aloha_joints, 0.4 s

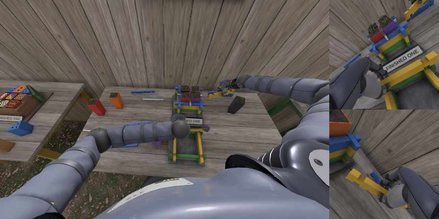R joints 83 73 -115 77 69 -24 24, 554 -561 123, 0 -14 -99, 100 -6 1, 9, tips 14 34 124, 25 57 126, 6 59 125, -10 40 60, -21 39 54. L joints 51 -4 -91 100 15 -90 84, 369 -181 130, -1 -7 -100, -96 29 -1, 9, tips 15 -34 124, 24 -57 125, 7 -58 125, -11 -43 56, -22 -42 51. Torso joints 800. Base. Camera 120 -19 701, 56 -15 -82, -26 -97 0
[0.889, -0.066, -1.597, 1.751, 0.256, -1.570, 1.462, 0.09, 0.015, -0.034, 0.124, 0.024, -0.057, 0.125, 0.007, -0.058, 0.125, -0.011, -0.043, 0.056, -0.022, -0.042, 0.051, 1.443, 1.268, -2.005, 1.337, 1.209, -0.418, 0.427, 0.09, 0.014, 0.034, 0.124, 0.025, 0.057, 0.126, 0.006, 0.059, 0.125, -0.010, 0.040, 0.060, -0.021, 0.039, 0.054, 0.800, 0.000, 0.000, 0.000]

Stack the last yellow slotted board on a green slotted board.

[0.890, -0.068, -1.596, 1.750, 0.259, -1.571, 1.459, 0.00, 0.018, -0.051, 0.118, 0.021, -0.045, 0.120, 0.006, -0.052, 0.122, -0.011, -0.043, 0.056, -0.022, -0.042, 0.051, 1.576, 1.476, -1.934, 1.678, 1.450, -0.564, -0.103, 0.00, 0.017, 0.053, 0.118, 0.022, 0.046, 0.122, 0.006, 0.051, 0.121, -0.010, 0.041, 0.057, -0.021, 0.040, 0.052, 0.800, 0.000, 0.000, 0.000]
